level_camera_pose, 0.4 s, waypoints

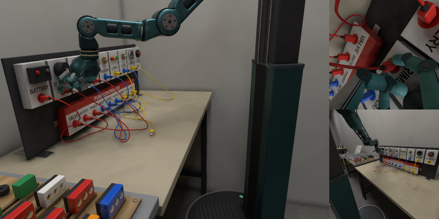R -354 170 822, -68 70 21, -67 -71 20, 34, tips 0 27 114, 21 12 153, -21 12 152. Base. Camera 372, -1 30 95, 100 5 0
R412543456432570521433429520034t500500500i500500500m500500500 B500500500

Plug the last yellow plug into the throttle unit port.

R440541453429571501429429501033t500500499m500500499
